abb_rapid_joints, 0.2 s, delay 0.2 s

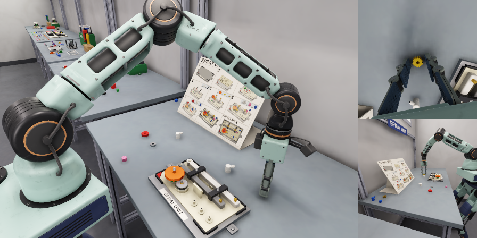R joints 6 56 -47 89 46 57 7, 474 -329 24, -1 0 -100, -96 -26 1, 37. Torso joints 380. Base. Camera -78 -480 525, 66 59 -47, 66 -75 -1
MoveAbsJ [5.9,55.9,-47.3,88.9,46.3,56.7,7.5], vmax, fine, tool0;
g_MoveTo 36.6;
Set_torso [379.7];
Set_base [0.0,0.0,0.0];

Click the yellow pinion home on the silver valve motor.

MoveAbsJ [5.8,55.8,-47.3,88.9,46.2,56.8,7.5], vmax, fine, tool0;
g_MoveTo 1.1;
